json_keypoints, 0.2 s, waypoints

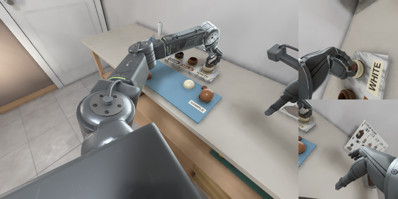R 468 74 206, 0 0 -100, 100 0 0, 81, tips 13 -10 103, 18 89 104, 3 90 105, -11 90 102, -24 88 86. L 653 415 66, 7 19 -98, -96 29 -1, 22, tips 13 -21 105, 20 -57 106, 5 -54 104, -8 -34 51, -18 -34 46. Base. Camera 90 70 444, 30 56 -77, 88 -47 0
{"right": {"points": [468.1, 74.2, 326.3, 417.4, 74.0, 206.4, 518.0, 74.0, 206.1], "thumb": [12.5, -10.4, 103.3], "index": [17.8, 89.0, 104.3], "middle": [3.3, 89.6, 105.3], "ring": [-10.5, 89.9, 102.2], "little": [-23.7, 87.8, 85.8]}, "left": {"points": [645.4, 392.4, 183.8, 633.2, 421.2, 66.0, 673.3, 409.1, 66.4], "thumb": [13.3, -20.8, 105.0], "index": [20.3, -56.5, 105.6], "middle": [4.9, -54.0, 104.5], "ring": [-7.9, -34.2, 50.7], "little": [-17.7, -33.9, 45.9]}, "base": [0.0, 0.0, 0.000]}

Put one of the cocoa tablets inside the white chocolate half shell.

{"right": {"points": [467.4, 73.9, 326.4, 416.8, 73.8, 206.5, 517.4, 73.8, 206.3]}, "left": {"points": [646.4, 392.8, 187.1, 630.2, 422.8, 69.4, 677.5, 407.7, 69.6], "thumb": [13.4, -15.7, 105.0], "index": [20.3, -62.1, 105.6], "middle": [4.9, -60.5, 105.0], "ring": [-8.0, -34.2, 51.6], "little": [-17.2, -33.9, 46.7]}, "base": [-0.3, -0.5, 0.000]}
